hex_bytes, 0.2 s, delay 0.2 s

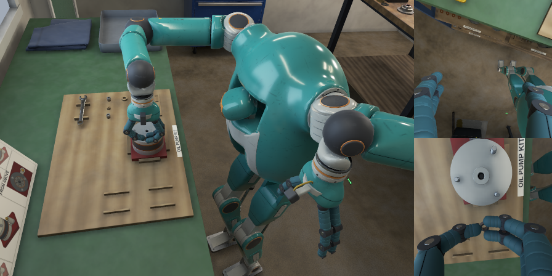R -135 702 702, 0 100 -1, 99 0 11, 2, tips 0 -11 129, 12 9 131, -12 8 131. L 238 557 358, -1 100 -1, -43 0 90, 126, tips 0 75 145, 12 -74 147, -12 -74 147. Base. Camera 822, 5 69 72, 100 -7 0

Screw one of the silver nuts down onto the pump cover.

9357CD7F38097F5430FFF800800800800800800800800800800800800800800800000800800800800800800800800800800800800
